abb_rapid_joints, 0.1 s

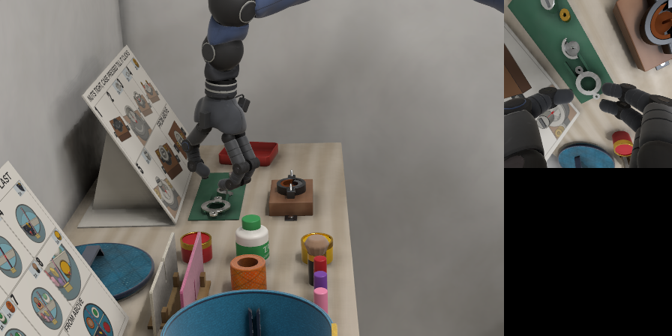R joints 116 37 -118 93 -74 14 -6, 862 -276 865, 11 -1 -99, -86 49 -10, 42, tips 0 -34 158, 15 30 160, -15 30 160. Torso joints 506. Base. Camera 496 1182 1459, 19 -92 -36, -98 -18 -5
MoveAbsJ [115.6,37.3,-117.7,93.3,-73.9,13.8,-6.2], vmax, fine, tool0;
g_MoveTo 41.9;
Set_thumb [0.0,-34.1,158.3];
Set_index [15.2,30.3,160.4];
Set_middle [-15.2,30.1,160.4];
Set_torso [505.6];
Set_base [0.0,0.0,0.0];

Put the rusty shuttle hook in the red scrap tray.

MoveAbsJ [116.0,40.0,-113.9,97.1,-76.6,10.5,17.4], vmax, fine, tool0;
g_MoveTo 38.4;
Set_thumb [0.0,-31.6,158.8];
Set_index [15.2,29.4,160.6];
Set_middle [-15.2,29.6,160.3];
